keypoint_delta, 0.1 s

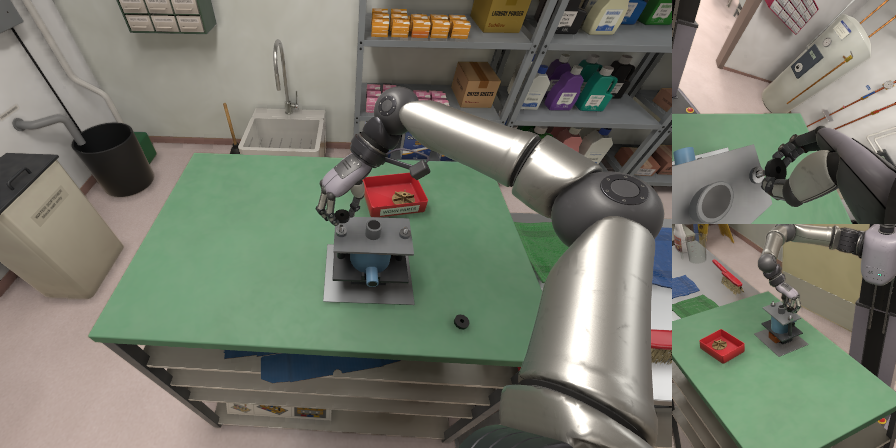R 10 433 411, 0 100 0, -91 0 -42, 21, tips 13 21 104, 20 54 105, 5 55 105, -8 36 47. Base. Head -22 48. Camera 619, 0 74 67, 100 0 0

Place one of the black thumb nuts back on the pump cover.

R500516499486499493513499506t501511497i499494499m500496499r500500500 B500500500
